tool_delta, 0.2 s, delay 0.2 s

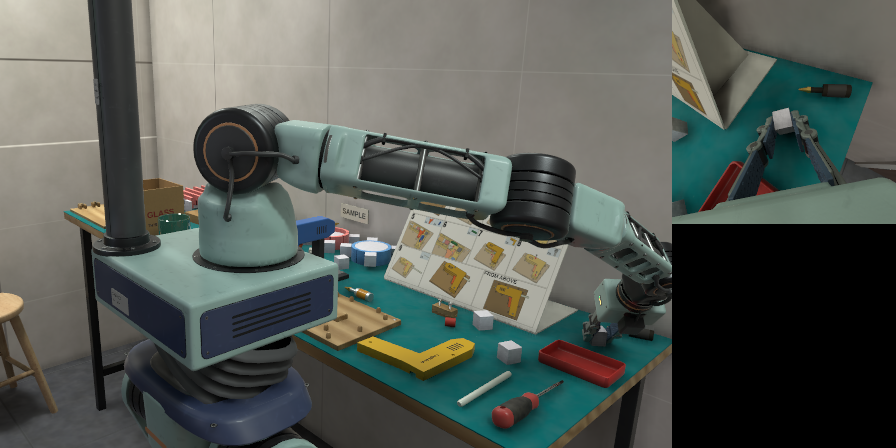R 531 494 1061, 7 72 69, 99 1 -10, 27. Base. Camera 520, 1 26 97, 100 -2 0

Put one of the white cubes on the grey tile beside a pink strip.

R529490468500500500499 B500500500
